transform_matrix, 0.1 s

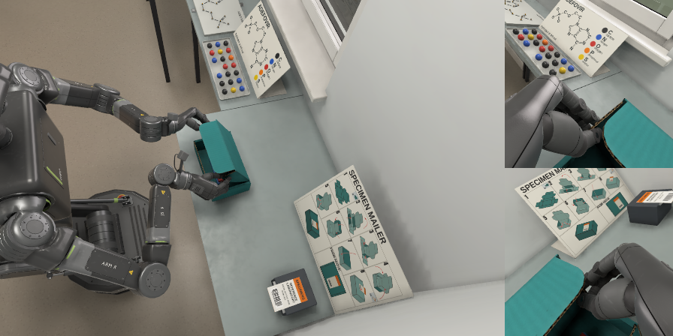R 542 -110 150, 76 36 -54, 43 -90 1, 1, tips 17 40 125, 21 58 127, 4 53 124, -12 48 120, -28 50 110. L 544 104 152, 75 -38 -54, -45 -89 -1, 0, tips 17 -35 124, 22 -51 126, 4 -50 125, -13 -55 121, -27 -49 109. Base. Camera 394 -531 1200, 22 37 -90, 95 -31 10
right matrix: 0.489 0.427 0.761 0.542 0.236 -0.904 0.355 -0.110 0.840 0.006 -0.543 0.150; gripper: 0.001; thumb: 0.017 0.040 0.125; index: 0.021 0.058 0.127; middle: 0.004 0.053 0.124; ring: -0.012 0.048 0.120; little: -0.028 0.050 0.110
left matrix: 0.478 -0.450 0.754 0.544 -0.248 -0.893 -0.376 0.104 0.842 -0.007 -0.539 0.152; gripper: 0.000; thumb: 0.017 -0.035 0.124; index: 0.022 -0.051 0.126; middle: 0.004 -0.050 0.125; ring: -0.013 -0.055 0.121; little: -0.027 -0.049 0.109
base: 0.000 0.000 0.000

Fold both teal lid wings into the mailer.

right matrix: 0.413 0.402 0.817 0.526 0.183 -0.915 0.358 -0.107 0.892 0.002 -0.452 0.128; gripper: 0.000; thumb: 0.018 0.040 0.125; index: 0.021 0.057 0.127; middle: 0.004 0.052 0.123; little: -0.028 0.049 0.110
left matrix: 0.413 -0.426 0.805 0.529 -0.191 -0.905 -0.381 0.103 0.891 0.003 -0.455 0.128; thumb: 0.018 -0.047 0.121; index: 0.020 -0.043 0.123; middle: 0.004 -0.048 0.124
